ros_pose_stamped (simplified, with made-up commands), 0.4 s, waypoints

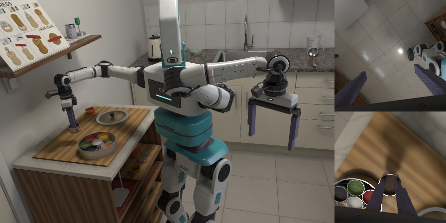R 393 -478 114, 0 -1 -100, -52 -86 1, 27. L 138 506 288, 0 0 -100, 0 -100 0, 128. Base. Camera 909 885 811, -59 -68 -44, -72 69 -9
right_pose: {position: {x: 0.3929, y: -0.4777, z: 0.1137}, orientation: {x: 0.963, y: -0.269, z: 0.002, w: 0.004}}
right_gripper: {position: 0.0267}
left_pose: {position: {x: 0.1383, y: 0.5065, z: 0.2877}, orientation: {x: -1.000, y: 0.000, z: 0.000, w: 0.000}}
left_gripper: {position: 0.1280}
base: {forward: 0.0000, left: 0.0000, turn_left: 0.000}

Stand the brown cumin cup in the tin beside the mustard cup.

right_pose: {position: {x: 0.3756, y: -0.3800, z: 0.1135}, orientation: {x: 0.963, y: -0.269, z: -0.001, w: -0.001}}
right_gripper: {position: 0.0311}
left_pose: {position: {x: 0.1384, y: 0.5066, z: 0.2876}, orientation: {x: -1.000, y: 0.000, z: 0.000, w: 0.000}}
base: {forward: -0.0002, left: 0.0000, turn_left: 0.000}
